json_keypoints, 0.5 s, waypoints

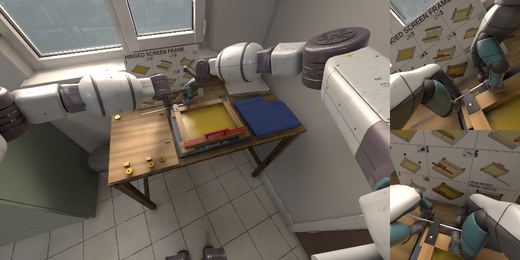R 810 -34 43, -49 38 -79, 87 14 -47, 8, tips 24 38 133, 26 78 136, 9 54 92. L 795 60 54, 0 -1 -100, -98 -18 0, 3, tips 21 -46 153, 34 -68 155, 9 -69 154. Base. Head -8 54. Camera 185 -10 641, 59 -8 -80, -13 -99 0
{"right": {"points": [868.2, -79.3, 137.7, 797.4, -35.7, 50.1, 821.9, -31.7, 36.7], "thumb": [24.1, 37.9, 133.5], "index": [26.3, 78.3, 135.5], "middle": [8.6, 54.5, 92.4]}, "left": {"points": [794.8, 62.2, 174.0, 784.3, 58.4, 54.0, 806.5, 62.5, 54.0], "thumb": [21.0, -45.8, 152.9], "index": [33.7, -68.3, 154.8], "middle": [8.7, -69.2, 154.2]}, "base": [0.0, 0.0, 0.000], "head": [-0.134, 0.935]}

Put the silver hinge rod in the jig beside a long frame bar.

{"right": {"points": [867.7, -78.3, 136.6, 800.2, -34.1, 47.2, 818.0, -31.2, 37.5], "thumb": [24.2, 42.9, 133.4], "index": [26.8, 72.4, 135.5], "middle": [8.6, 54.5, 92.5]}, "left": {"points": [794.5, 62.2, 173.7, 785.2, 58.8, 53.7, 804.9, 62.4, 53.7], "thumb": [23.1, -61.7, 147.4], "index": [32.0, -60.6, 152.0], "middle": [8.4, -61.8, 151.1]}, "base": [0.0, 0.1, 0.000], "head": [-0.133, 0.935]}
